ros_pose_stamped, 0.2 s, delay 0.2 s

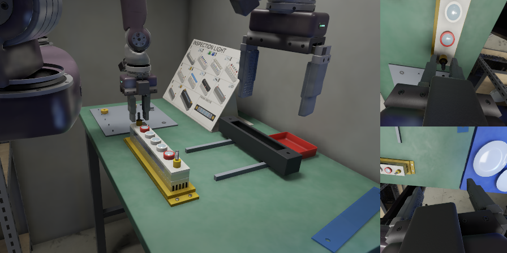R 396 -327 280, 0 0 -100, 30 -95 -1, 94. L 329 132 91, 0 0 -100, -100 -1 0, 30. Base. Camera 81 -643 405, 44 81 -39, 89 -46 5
right_pose: {position: {x: 0.3956, y: -0.3271, z: 0.2799}, orientation: {x: -0.988, y: -0.152, z: 0.001, w: 0.003}}
right_gripper: {position: 0.0935}
left_pose: {position: {x: 0.3294, y: 0.1319, z: 0.0914}, orientation: {x: 0.711, y: -0.703, z: -0.002, w: 0.000}}
left_gripper: {position: 0.0297}
base: {forward: 0.0000, left: 0.0000, turn_left: 0.000}

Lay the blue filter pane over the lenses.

right_pose: {position: {x: 0.4677, y: -0.3335, z: 0.2181}, orientation: {x: -0.991, y: -0.131, z: 0.001, w: 0.001}}
right_gripper: {position: 0.0590}
left_pose: {position: {x: 0.3289, y: 0.1375, z: 0.1839}, orientation: {x: 0.711, y: -0.703, z: 0.001, w: 0.003}}
left_gripper: {position: 0.0697}
